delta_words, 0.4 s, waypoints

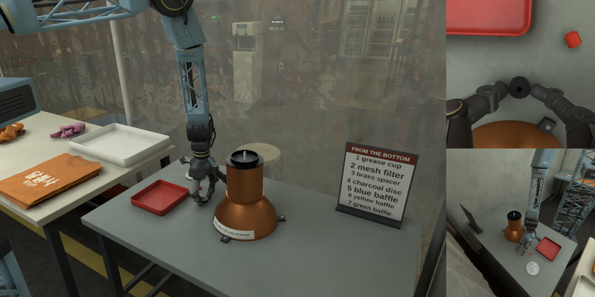R -94 670 1014, 0 100 0, 56 0 83, 30, tips 0 -30 175, 30 121 160, 0 23 177, -30 121 160. Camera 693, -1 42 91, 100 3 0

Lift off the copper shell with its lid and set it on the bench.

R right 6 up 52 near 4 cw 2 open 9t500497501i500504496m500508501r500503497
